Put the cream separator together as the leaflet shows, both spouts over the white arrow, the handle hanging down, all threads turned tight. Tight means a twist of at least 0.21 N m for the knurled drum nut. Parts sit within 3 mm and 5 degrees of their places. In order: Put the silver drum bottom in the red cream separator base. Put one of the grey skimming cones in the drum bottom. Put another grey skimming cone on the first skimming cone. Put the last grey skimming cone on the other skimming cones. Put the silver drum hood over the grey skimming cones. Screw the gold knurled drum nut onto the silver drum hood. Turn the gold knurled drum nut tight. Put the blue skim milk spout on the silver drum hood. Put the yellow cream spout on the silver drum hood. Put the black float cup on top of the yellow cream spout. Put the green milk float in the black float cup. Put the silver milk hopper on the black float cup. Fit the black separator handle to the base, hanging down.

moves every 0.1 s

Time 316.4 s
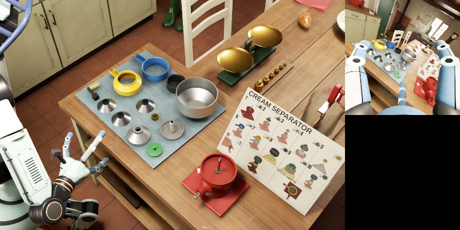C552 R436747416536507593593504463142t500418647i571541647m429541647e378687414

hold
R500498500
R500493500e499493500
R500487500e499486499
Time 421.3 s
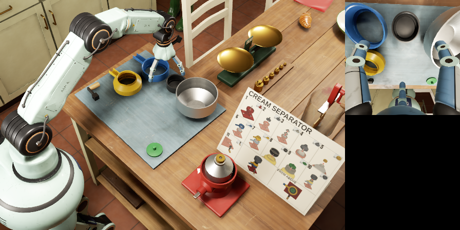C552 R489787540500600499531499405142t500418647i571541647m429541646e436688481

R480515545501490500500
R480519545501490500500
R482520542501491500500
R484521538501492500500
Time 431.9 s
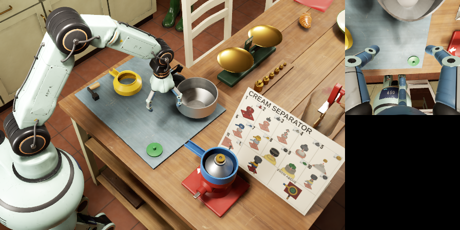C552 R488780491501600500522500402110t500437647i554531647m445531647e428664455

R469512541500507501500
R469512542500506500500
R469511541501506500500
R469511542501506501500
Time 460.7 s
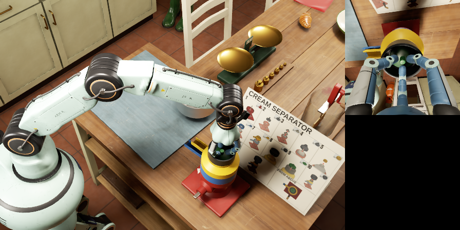C552 R541762420501600500518500402024t500480646i517510646m483510646e456680425

R500482502
R498481506t500494500i506503500m495503500
R496486521t500484500i515508500m486508500
R494492537t500473500i524514500m476514500
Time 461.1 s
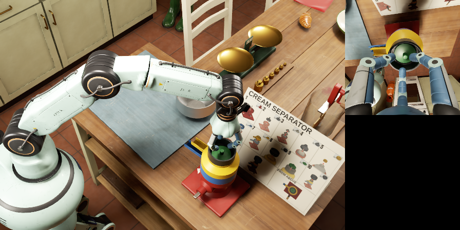C552 R540755424501600500518500402040t500471647i524514646m476514647e454678427

R492497548t500465500i531518500m469518500
R491499552t500462500i534520500m465520500
R490501552t500466499i528516500m472516500
R490503552t500479499i520511499m480511499
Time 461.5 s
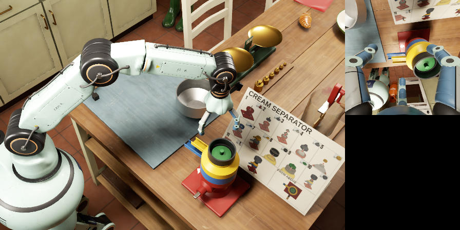C552 R536754446501600500518499402127t500427647i561536648m438536648e451676436

R491508551
R492513550
R492518549501500501500
R492522548
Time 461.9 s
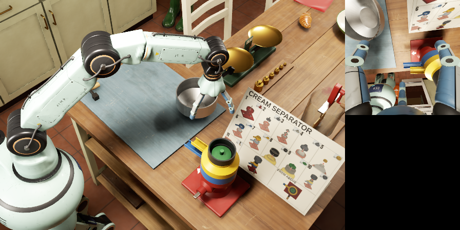C552 R532760469500600500518500402142t500418646i571541646m429541647e450678446

R492524546
R491524547
R492524546
R492524546
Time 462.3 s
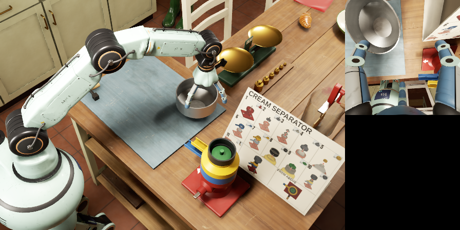C552 R529770489500600500518500402142t500418646i571541646m429541647e452684456

R492524547
R492523546
R492523541
R494522534
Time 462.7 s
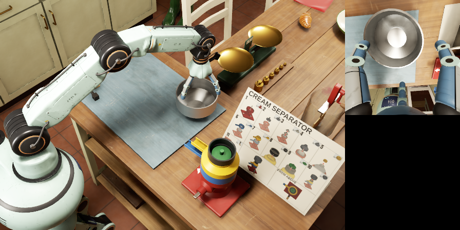C552 R525779507500600500518500402142t500418646i571541646m429541647e453694466

R497519520
R499514507
R499507502
hold
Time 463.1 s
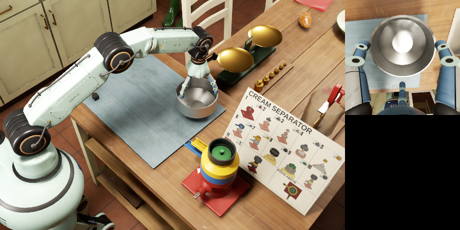C552 R524787514500600500518500402142t500418646i571541646m429541647e454698470

R500500500
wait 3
Rt500499499i501501499m499501499
Rt500491496i507505496m492505496
Rt500482488i516510489m484510489
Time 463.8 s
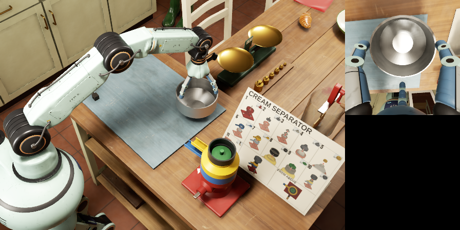C552 R524787514500600500518500402142t500417646i572541646m428541646e454698469

Rt500476483i521512484m479512484
Rt500481484i518510485m482510485
hold
Rt500496496
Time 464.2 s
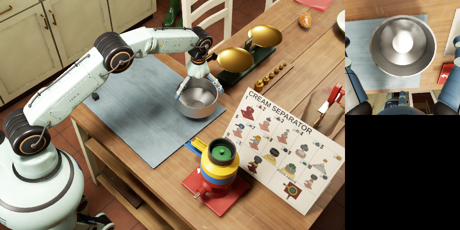C552 R524787514500600500518500402142t500392628i592553631m406554630e454698469

hold
hold
R502507500
R503516500
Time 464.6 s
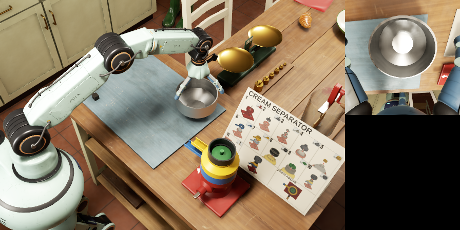C552 R524789514500600500518500402142t500391627i592553631m405555629e454699470

R502523500
R501526500t500506505i494497504m506497504
R500522500t500512510i489494508m512494508
R500514500i489494508m512494508
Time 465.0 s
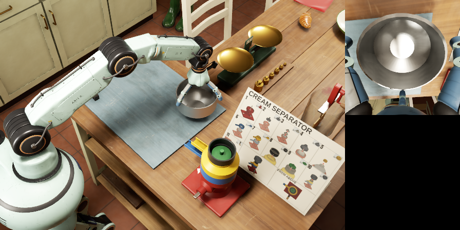C552 R525799514500600500518500402142t500398633i586550636m412551634e456704471

R500506500t500512509i492495506m511494508
R500502500t500505503i494497503m506496504
Rt500511505i484491508m516490509
Rt500520508i471483511m528483512
Rt500522508i468482511m532482512
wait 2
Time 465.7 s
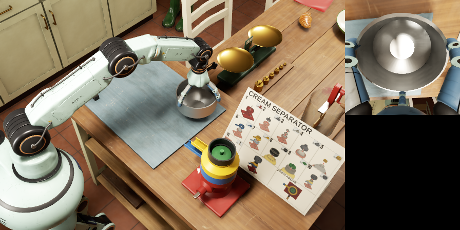C552 R525799514500600500518500402142t500405638i582547638m416548637e456704471

R500494500
R500485499
R501470494500500500500
R502460487
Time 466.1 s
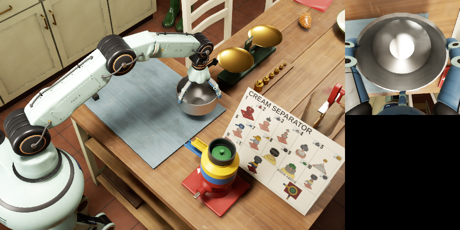C552 R525791512500600500518500402142t500405637i582547638m417548637e455701470

R503456479
R504456472
R505456470
R505457470
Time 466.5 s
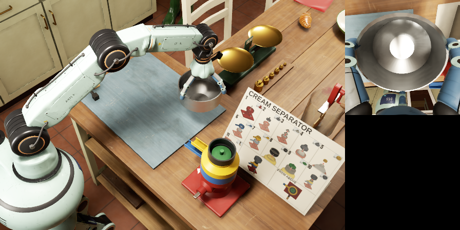C552 R527774502500600500518500402142t500405637i582547638m417548637e452690462

R505457470
R505457468
R506459465i468484511m531484511
R506462463
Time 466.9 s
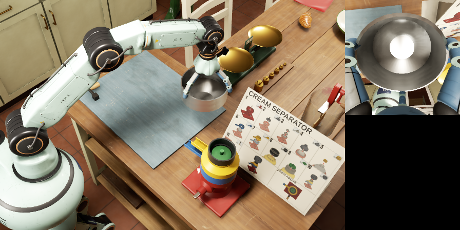C552 R530756488500600500518500402142t500405637i582547638m417548637e450681454

R506466461
R507469459499499500500
R508470457
R507471456
